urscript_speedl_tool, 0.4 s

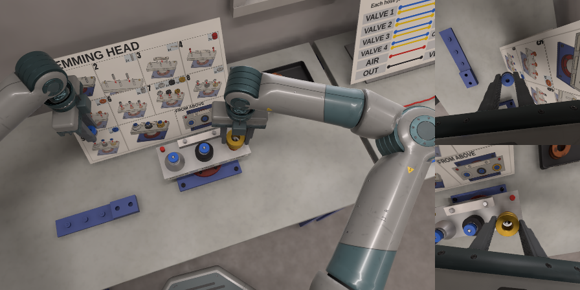R 53 813 351, -1 100 0, 100 1 -4, 52. L -332 774 355, 0 100 0, -12 0 99, 28. Base. Camera 959, 0 93 38, 100 0 0

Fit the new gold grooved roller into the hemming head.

speedl(in_tool([0.002, -0.002, 0.008, -0.02, 0.00, 0.00]), a=5) # right
rq_move(172) # right
speedl(in_tool([0.000, 0.000, 0.000, 0.00, 0.00, 0.00]), a=5) # left
rq_move(210) # left
set_base([0.000, 0.000, 0.000])
